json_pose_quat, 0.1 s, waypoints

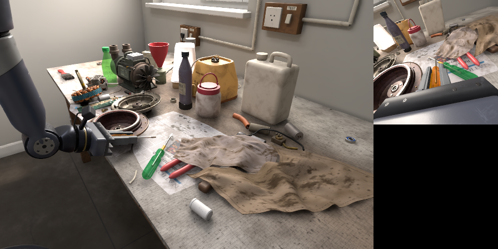R 560 -128 86, 94 2 -33, 2 -100 0, 19. Base. Camera 356 -702 461, 50 71 -49, 82 -57 0
{"arm": {"position": [0.560, -0.128, 0.086], "rotation": [0.006, -0.815, -0.008, -0.579], "gripper": 0.019}, "base": [0.000, 0.000, 0.000]}

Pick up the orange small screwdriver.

{"arm": {"position": [0.565, -0.120, 0.116], "rotation": [0.006, -0.878, -0.007, -0.479], "gripper": 0.000}, "base": [0.001, 0.000, -0.001]}
